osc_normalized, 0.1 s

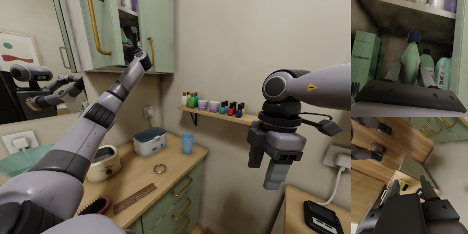R 445 65 252, 0 0 -100, 77 64 0, 56. L 439 717 639, 4 88 47, 100 -3 -2, 44. Head 43 18. Camera 127 64 475, 70 65 -31, 68 -73 0

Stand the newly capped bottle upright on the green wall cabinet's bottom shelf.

[0.000, 0.000, 0.000, 0.000, 0.000, 0.000, -0.20, -0.004, 0.005, -0.006, 0.000, 0.000, 0.000, 0.19, 0.000, 0.000]
